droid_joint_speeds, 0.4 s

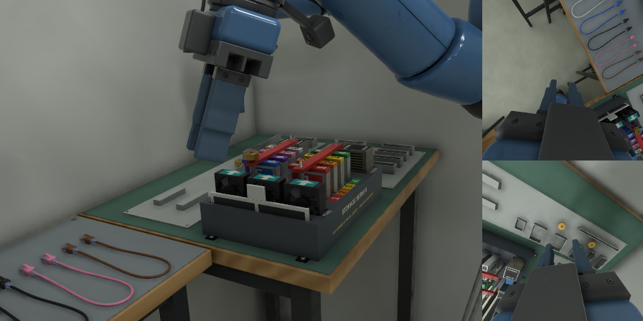R joints -13 49 39 0 -88 -26, 679 -73 149, 0 0 -100, 64 -77 0, 38. L joints 50 0 131 0 -111 0, 322 504 238, 22 26 -94, 77 -64 -1, 25. Torso joints 830. Base. Camera 48 850 352, 54 -79 -29, -84 -55 -7

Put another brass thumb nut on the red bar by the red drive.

[0.00, -0.01, 0.04, 0.00, -0.03, 0.00, 0.59, 0.00, 0.01, 0.00, 0.00, -0.02, 0.00, 0.74, -0.016, 0.000, 0.000, 0.000]
